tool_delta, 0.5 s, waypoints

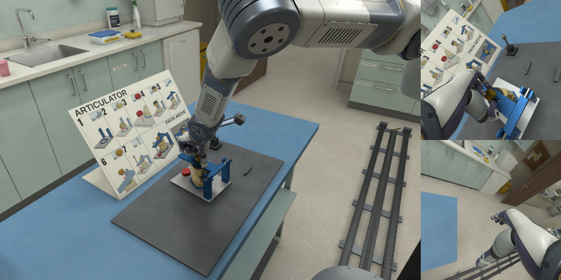R 387 92 1134, 0 100 0, -38 0 92, 96, tips 15 -12 123, 21 106 124, 4 106 125, -13 107 122, -28 104 102. L -37 529 708, 0 100 0, 39 0 -92, 19, tips 17 -23 106, 17 -71 107, 6 -43 74, -10 -40 66, -22 -39 59. Base. Camera 630, 0 54 84, 100 0 0

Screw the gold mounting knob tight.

R500500501 L500501500500500446501t500500500i500499501m500500499l500500500 B500500500
